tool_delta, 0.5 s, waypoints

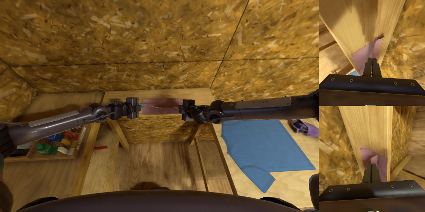R 127 586 453, -24 66 71, -2 73 -68, 2. L -91 587 464, 55 58 61, 2 -73 68, 2. Base. Head 0 52. Camera 1635, 0 79 62, 100 0 0

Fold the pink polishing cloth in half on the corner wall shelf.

R502523507502499499498 L502477504498501500498 B500500500 E500500
